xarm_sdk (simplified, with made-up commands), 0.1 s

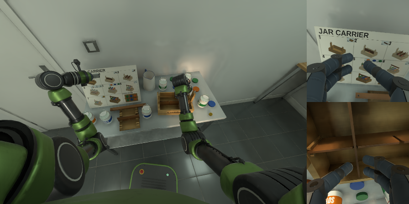R 657 -144 90, 23 11 -97, -15 99 8, 17, tips 0 -18 146, 12 17 146, -12 16 146. L 562 418 330, 74 20 -64, 26 -97 0, 18, tips 0 18 145, 12 -17 147, -12 -17 147. Base. Head 6 55. Camera 105 9 788, 56 6 -82, 10 -99 0
right.set_servo_cartesian([657.0, -144.3, 89.6, 175.5, 14.0, -172.5])
right.set_gripper_position(116)
right.move_thumb(0.0, -17.8, 145.7)
right.move_index(11.5, 16.7, 146.3)
right.move_middle(-11.5, 16.5, 146.2)
left.set_servo_cartesian([562.1, 418.1, 330.3, 179.7, -50.0, 15.1])
left.set_gripper_position(120)
left.move_thumb(0.0, 18.3, 145.4)
left.move_index(11.5, -16.7, 146.8)
left.move_middle(-11.5, -16.7, 146.6)
base.move(0.0, 0.0, 0.0)
head.move(5.8, 55.4)

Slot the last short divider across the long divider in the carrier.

right.set_servo_cartesian([657.1, -144.2, 90.4, 175.5, 13.9, -172.5])
right.set_gripper_position(117)
right.move_thumb(0.0, -17.7, 145.7)
right.move_index(11.5, 16.8, 146.3)
right.move_middle(-11.5, 16.6, 146.2)
left.set_servo_cartesian([562.3, 418.0, 330.2, 179.7, -50.0, 15.2])
left.move_thumb(0.0, 18.3, 145.3)
left.move_middle(-11.5, -16.6, 146.6)
base.move(-0.2, -0.2, 0.0)
